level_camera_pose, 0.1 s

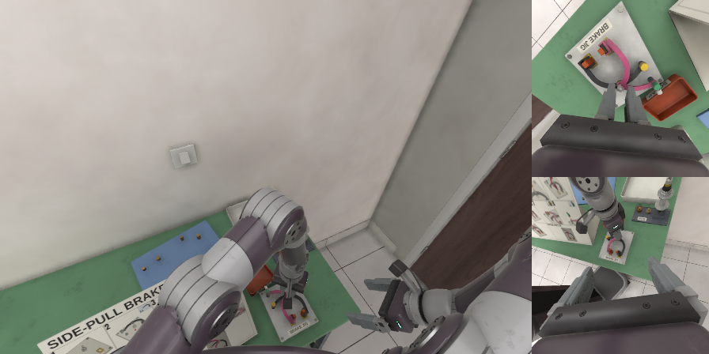R 235 655 239, -55 75 36, 62 8 78, 94. L 71 841 338, 0 100 0, -93 0 36, 20. Base. Camera 908, 0 70 72, 100 0 0
R559664310445575536562508578094 L518710335500600500407500536020 B500500500

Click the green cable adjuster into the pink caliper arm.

R559664310445575536562507578094 L518704334500600500407500536032
